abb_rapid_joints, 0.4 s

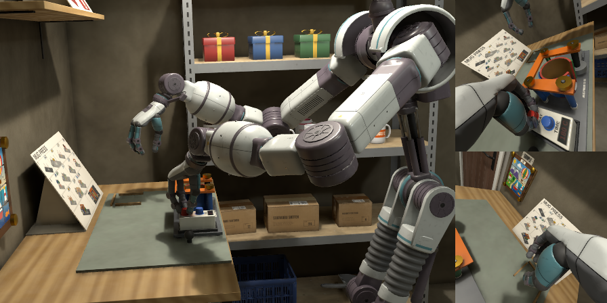R joints 51 30 -17 89 45 -82 -9, 799 -287 219, 0 0 -100, 90 43 0, 34, tips 21 31 153, 34 85 155, 9 85 155. L joints 68 40 -75 102 51 -52 20, 672 35 95, 2 1 -100, -72 70 -1, 11, tips 21 -39 153, 34 -69 154, 10 -73 154. Torso joints 546. Base. Camera 656 1652 623, -7 -97 -22, -100 8 -3
T_ROB_R: MoveAbsJ [50.8,30.1,-16.6,88.9,44.9,-81.9,-9.0], vmax, fine, tool0;
T_ROB_R: g_MoveTo 33.6;
T_ROB_R: Set_thumb [21.0,31.1,153.3];
T_ROB_R: Set_index [33.5,85.1,154.8];
T_ROB_R: Set_middle [8.9,85.1,154.6];
T_ROB_L: MoveAbsJ [68.3,40.0,-75.5,102.4,50.9,-52.2,19.7], vmax, fine, tool0;
T_ROB_L: g_MoveTo 11.3;
T_ROB_L: Set_thumb [21.1,-39.3,153.0];
T_ROB_L: Set_index [33.9,-69.4,154.3];
T_ROB_L: Set_middle [9.6,-72.7,154.3];
Set_torso [546.3];
Set_base [0.0,0.0,0.0];

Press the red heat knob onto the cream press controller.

T_ROB_R: MoveAbsJ [51.2,30.0,-16.7,88.4,44.9,-81.9,-9.2], vmax, fine, tool0;
T_ROB_R: g_MoveTo 33.8;
T_ROB_R: Set_thumb [21.2,31.1,153.3];
T_ROB_R: Set_middle [8.6,85.2,155.1];
T_ROB_L: MoveAbsJ [67.9,39.7,-76.6,101.0,50.3,-50.6,19.6], vmax, fine, tool0;
T_ROB_L: g_MoveTo 0.0;
T_ROB_L: Set_thumb [23.1,-58.4,147.2];
T_ROB_L: Set_index [31.9,-60.8,151.0];
T_ROB_L: Set_middle [8.8,-63.3,150.6];
Set_torso [545.4];
Set_base [0.0,-0.1,0.0];
